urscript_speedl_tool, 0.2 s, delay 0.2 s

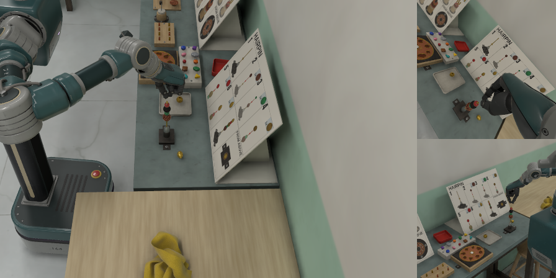R -46 874 938, -1 100 3, 88 0 48, 0, tips 15 41 124, 16 54 125, 6 43 69, -10 41 61, -21 40 56. Base. Camera 1069, 6 75 66, 100 -8 0

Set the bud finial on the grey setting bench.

speedl(in_tool([-0.110, -0.008, 0.109, -0.13, 0.53, 0.37]), a=5)
rq_move(208)
set_thumb([0.000, 0.000, 0.000])
set_index([-0.002, 0.005, 0.000])
set_middle([0.000, 0.000, 0.008])
set_ring([0.000, 0.007, 0.003])
set_little([0.000, 0.000, 0.000])
set_base([0.000, 0.000, 0.00])
